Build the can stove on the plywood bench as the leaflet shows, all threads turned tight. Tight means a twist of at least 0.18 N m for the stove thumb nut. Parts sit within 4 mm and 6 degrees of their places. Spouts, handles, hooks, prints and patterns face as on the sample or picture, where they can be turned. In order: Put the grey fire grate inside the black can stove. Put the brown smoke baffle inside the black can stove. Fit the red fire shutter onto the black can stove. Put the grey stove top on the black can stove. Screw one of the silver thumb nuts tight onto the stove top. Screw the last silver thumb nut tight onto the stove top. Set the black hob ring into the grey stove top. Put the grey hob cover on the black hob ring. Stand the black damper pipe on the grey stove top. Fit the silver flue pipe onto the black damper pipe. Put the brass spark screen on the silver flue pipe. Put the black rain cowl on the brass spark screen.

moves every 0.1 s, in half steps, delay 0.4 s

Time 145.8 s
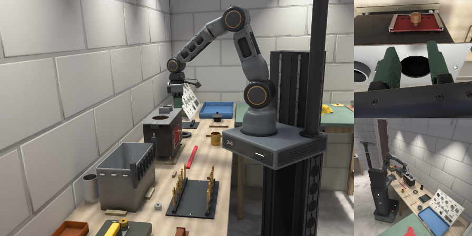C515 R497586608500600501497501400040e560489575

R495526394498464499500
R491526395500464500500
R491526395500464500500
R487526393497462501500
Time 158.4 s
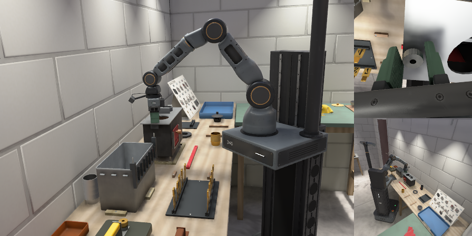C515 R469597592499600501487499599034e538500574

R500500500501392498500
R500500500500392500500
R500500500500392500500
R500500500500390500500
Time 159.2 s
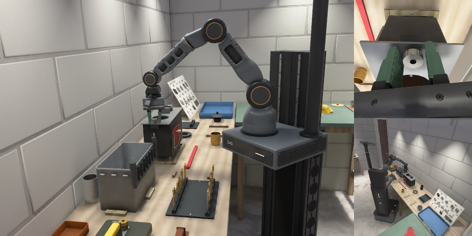C515 R469597592499600501401499490034e538499574

R500498500500448500500
R500500500500462500500
R500500500500466500500
R500500500500466500500
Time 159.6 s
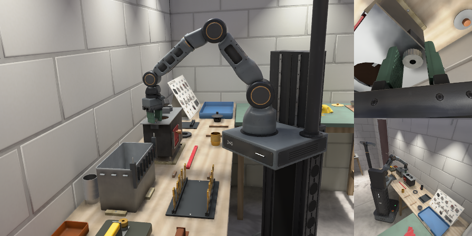C515 R469597591499600501438500422034e538500574

R500500500500460500500
R500500500500434500500
R500500500501408498500
R500500500503394499500
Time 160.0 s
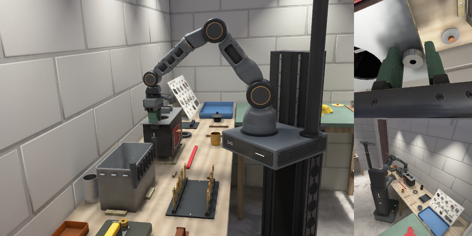C515 R469597591499600501467500405034e538499574

R500500500500396500500
R500498500500420500500
R499498502500448500500
R498500499500462500500
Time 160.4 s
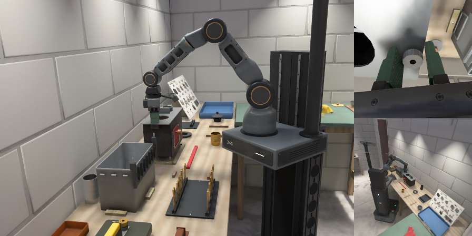C515 R469597592499600501514501401034e538499574

R500502500500464500500
R500500500500464500500
R500500500500460500500
R500500500500436500500
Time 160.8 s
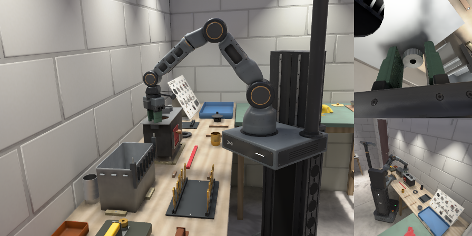C515 R469596592499600501568502426034e538499574

R500500500501408498500
R500500500503394499500
R500500500500390500500
R501500498500390500500
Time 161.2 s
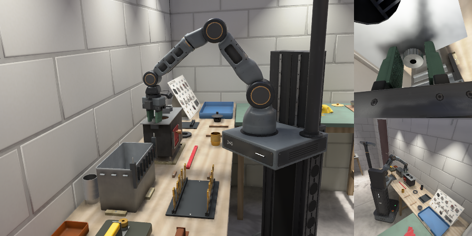C515 R468597592498600501585502448034e538499574

R500500500500398500482
R500500500500420500500
R500500500500448500500
R500498500500474500500
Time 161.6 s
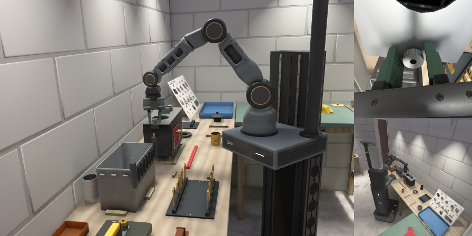C515 R469597591499600501598501519034e538499574

hold
hold
hold
hold
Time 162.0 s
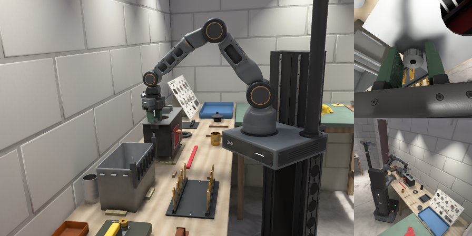C515 R469597592499600500571501570030e538499574

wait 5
R500498500500516500500
R500498500500538500500
R500498500500568500500
R500498500500592500500
R500498500500606500500
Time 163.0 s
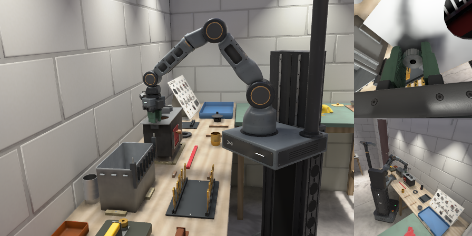C515 R469597592499600500568501573025e538499574

R500498500500610500500
R500498500500610500500
R500498500499608502500
R500498500499608502500
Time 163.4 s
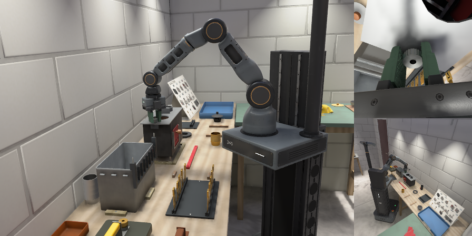C515 R469597592499600501594501535025e538499574

R500498500499608502500
R500498500499608502500
R500498500499610502500
R500498500499610502500
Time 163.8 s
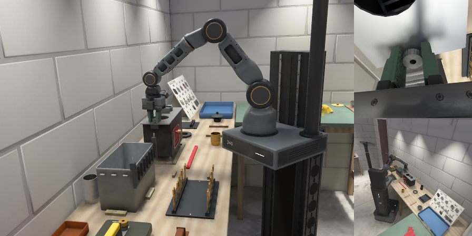C515 R469597592499600501590501456025e538500574

R500498500499610502500
R500496500499610502500
R500496500499608502500
R500496500499608502500
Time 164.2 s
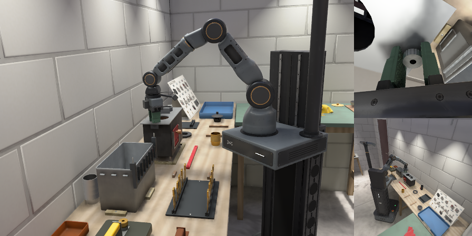C515 R469597592499600501531501405025e537500574

R500496500499610502500
R500496500499610502500
R500496500499610502500
R500496500501608503500
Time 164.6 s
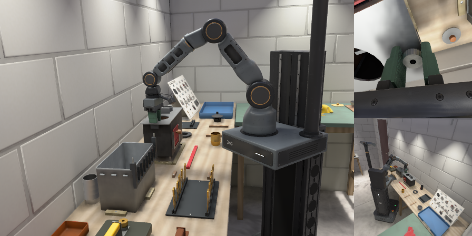C515 R469597592499600501453500412025e537500574

R500496500501608503500
R500496500499608502500
R500496500499610502500
R500496500501608503500
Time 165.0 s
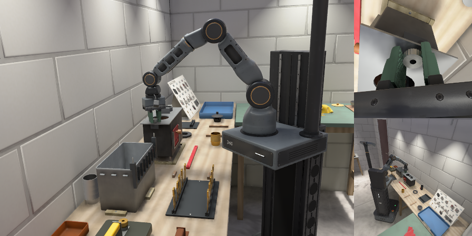C515 R469597592499600500404500473025e537500575

R500496500501610503500
R500496500501608503500
R500496500501604503510
R500496500501580503508
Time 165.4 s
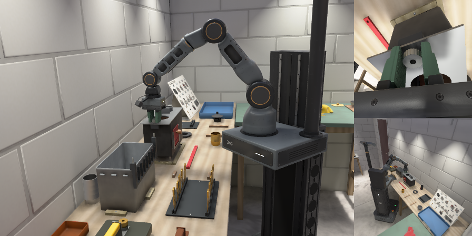C515 R469597592500600501414499551025e537500575

R500496500501550503500
R500500500500510500500
R500502500500472500500
R500502500500434500500
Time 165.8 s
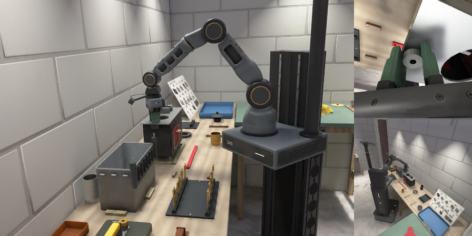C515 R469597592499600500476499597025e537500575

R503500499502406501500
R500500500502394501500
R500500500501390498500
R500500500501390498500
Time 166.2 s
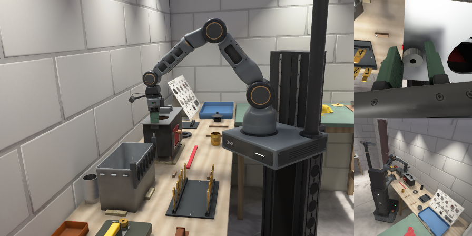C515 R468597592499600500488499599033e538500575

R500500500500390500500
R500500500500392500500
R500500500500392500500
R500500500501392498500
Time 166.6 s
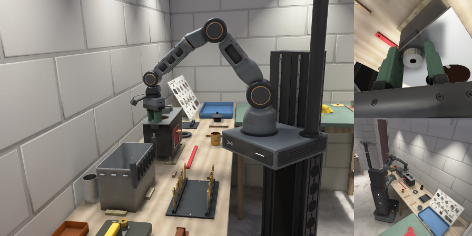C515 R469597591499600501424498565033e538499574

R500500500501392498500
R500500500500390500500
R500500500500392500500
R500498500500392500500
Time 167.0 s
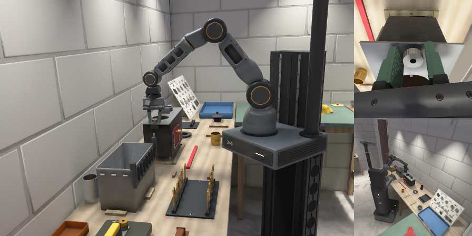C515 R469597591498600501401498490033e538499574

R500500500500392500500
R500500500502390501500
R500500500503390499500
R500498500501392498500
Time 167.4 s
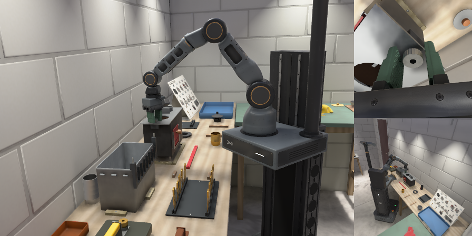C515 R469597592499600500438500422033e538499574

R500500500500392500500
R500500500500392500500
R500500500500392500500
R500500500501392498500
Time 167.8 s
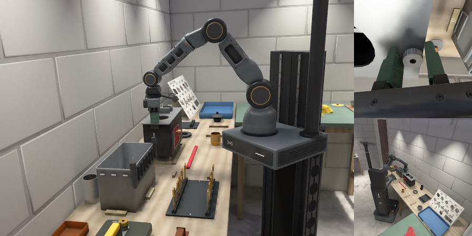C515 R469597591499600501514501401033e538499574

R500500500503392499500
R500500500502392501500
R500500500500390500500
R500500500500390500500
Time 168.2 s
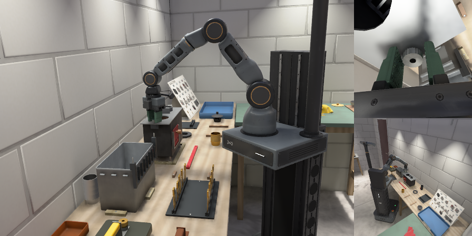C515 R469597591499600500581501441033e538499574

R500500500500396500483
R500500500500420500500
R500500500500448500500
R500500500500474500500
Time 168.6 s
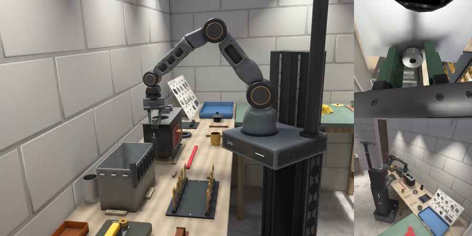C515 R469597591499600501598501517033e538499574

hold
hold
hold
hold
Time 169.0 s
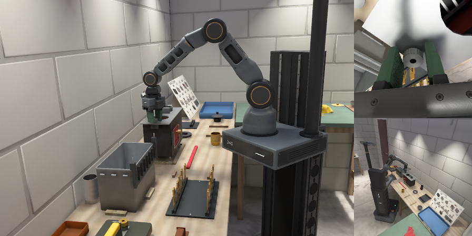C515 R469597591498600501571501570029e538499574

R500500500500518500500
R500500500500538500500
R500500500500568500500
R500500500500594500500
R500500500500606500500
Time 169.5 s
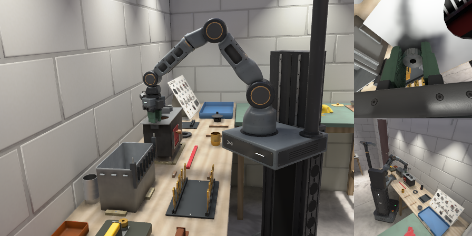C515 R469597591498600501569501573025e538499574

R500500500500608500500
R500500500500608500500
R500500500499608502500
R500500500499608502500
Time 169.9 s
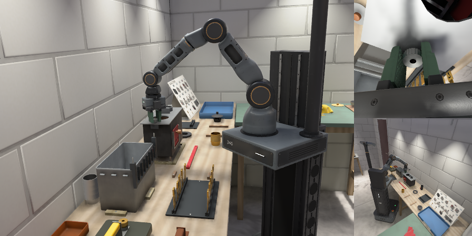C515 R469597591499600501594501534025e538499574

R500500500499608502500
R500500500499608502500
R500500500499610502500
R500500500499610502500
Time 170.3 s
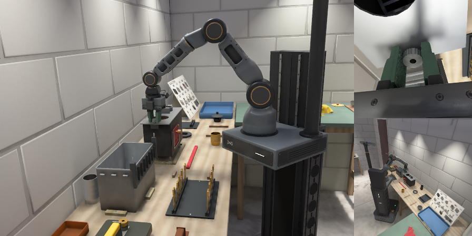C515 R469597591499600501590501456025e538500574

R500500500499608502500
R500500500499608502500
R500500500499608502500
R500498500499610502500
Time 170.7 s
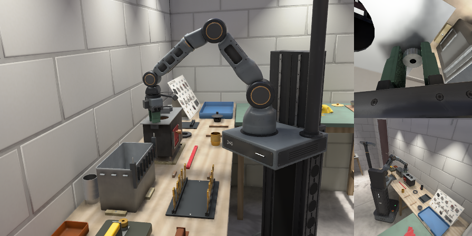C515 R469597592499600501530501405025e537500574

R500498500499610502500
R500498500499608502500
R500498500499608502500
R500498500499608502500
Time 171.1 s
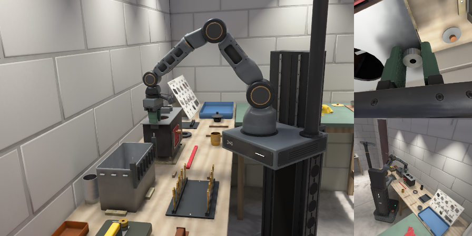C515 R469597592499600501452500412025e538500574

R500498500499608502500
R500498500499608502500
R500498500499608502500
R500498500501608503500
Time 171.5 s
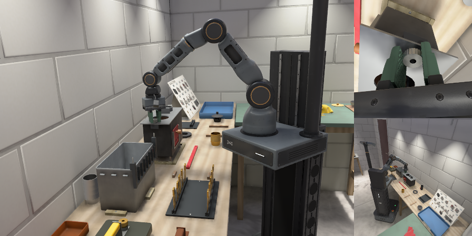C515 R469597592499600501403500474025e537500574

R500498500501608503500
R500498500501610503500
R500498500501604503510
R500498500501582503508
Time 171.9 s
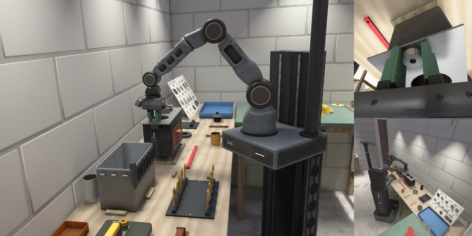C515 R469597592500600500414500551025e537500575

R500498500501550503500
R500498500502510501500
R500498500502472501500
R500500500500434500500
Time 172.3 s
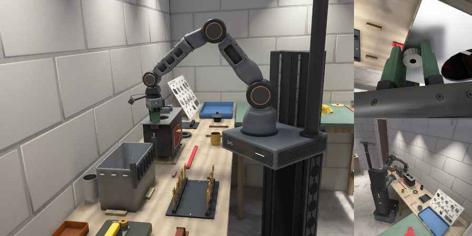C515 R469597592499600500477500597025e537500575

R500502500500406500500
R500502500500392500500
R500500500500392500500
R500500500500392500500
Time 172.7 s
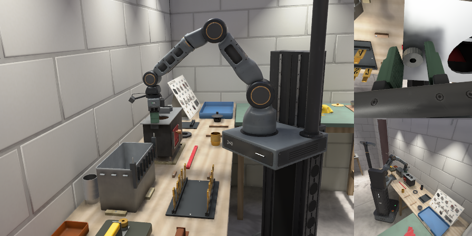C515 R469597592499600501488499599033e538499574

R500500500502392501500
R500500500502390501500
R500498500500392500500
R500500500501392498500
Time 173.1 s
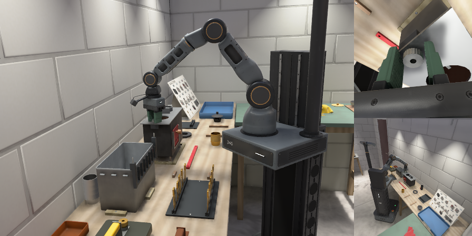C515 R469597591499600500424499565033e538500575

R500500500501392498500
R500500500500392500500
R500500500500392500500
R500500500502390501500
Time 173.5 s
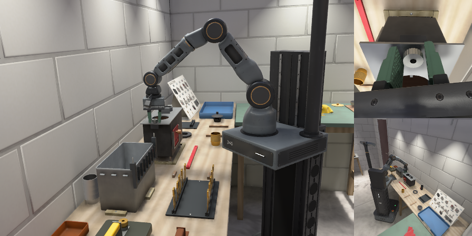C515 R469597591498600500400498490033e538499575

R500500500502392501500
R500500500501392498500
R500500500501392498500
R500500500500392500500
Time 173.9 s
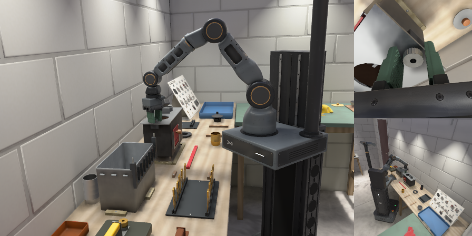C515 R469597592498600500438499422033e538499575

R500500500500390500500
R500500500500392500500
R500500500502390501500
R500500500502390501500
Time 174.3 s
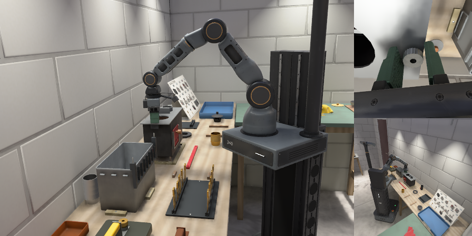C515 R469597592499600500513501401033e537500575

R500498500501392498500
R500500500501392498500
R500500500500392500500
R501500498500390500500
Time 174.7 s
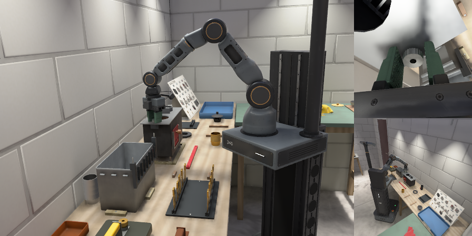C515 R469597592499600500580501441033e538500575

R500500500502396501483
R500500500502420501500
R500500500500448500500
R500500500500474500500
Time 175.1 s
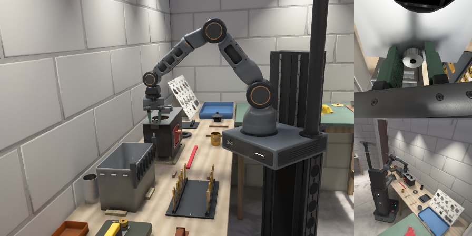C515 R469597592499600500599501517033e537500575

hold
hold
hold
hold
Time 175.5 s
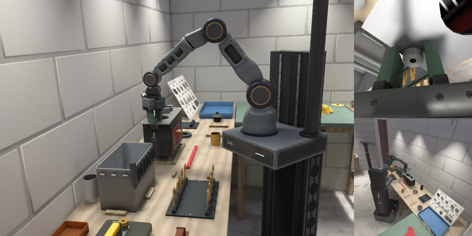C515 R469597591499600501572500569033e538499574

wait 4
R500502500500516500500
R500502500500538500500
R500502500500568500500
R500502500499592502500
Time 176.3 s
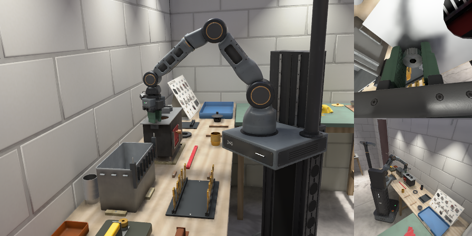C515 R469597591499600501569500572025e538500574

R500502500499606502500
R500502500497608501500
R500502500497608501500
R500502500499608502500
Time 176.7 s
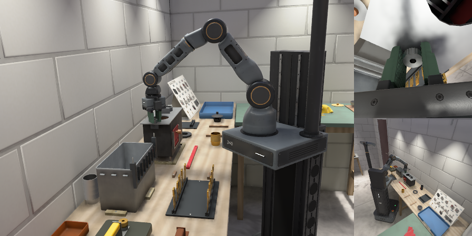C515 R469597591499600501591501542025e537500574

R500502500499608502500
R500502500499608502500
R500502500499610502500
R500502500499608502500
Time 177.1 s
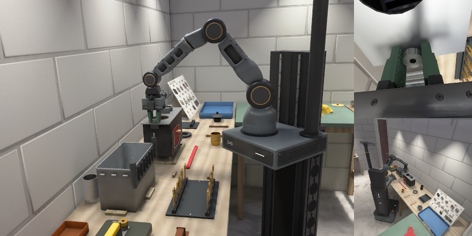C515 R469597591499600501594501465025e537500574

R500502500499608502500
R500502500499610502500
R500502500499610502500
R500502500500608500500
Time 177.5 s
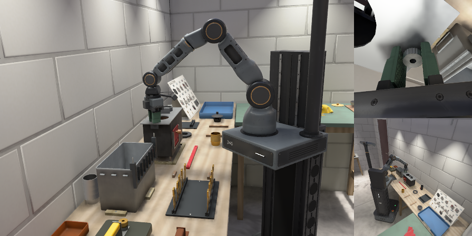C515 R468597591499600501540501408025e537500574

R500500500500608500500
R500500500499610502500
R500500500499608502500
R500500500499608502500
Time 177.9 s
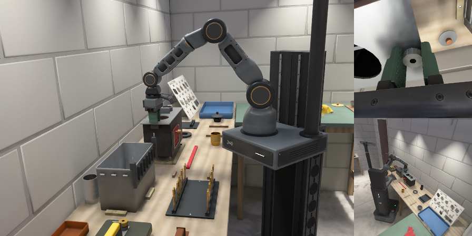C515 R468597592499600501461500408025e537500575

R500500500499608502500
R500500500499608502500
R500500500499610502500
R500500500499608502500
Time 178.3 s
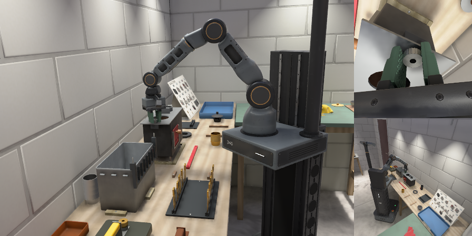C515 R469597592499600501407499464025e537500574

R500500500499608502500
R500500500499608504500
R500500500501610504500
R500500500501604503510
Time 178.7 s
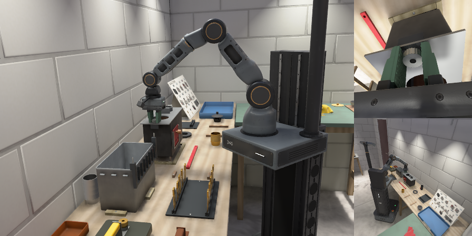C515 R469597592500600501409499542025e537500574

R500500500501580503508
R500500500501550503500
R500500500502510501500
R500500500502472501500
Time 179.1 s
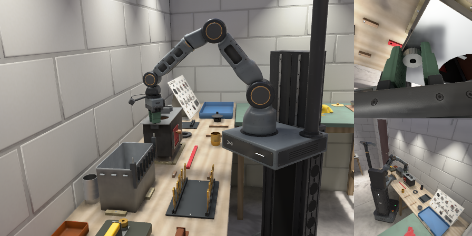C515 R469597592499600500467499594025e537500575

R500500500500434500500
R500500500500406500500
R500500500500392500500
R500500500500390500500
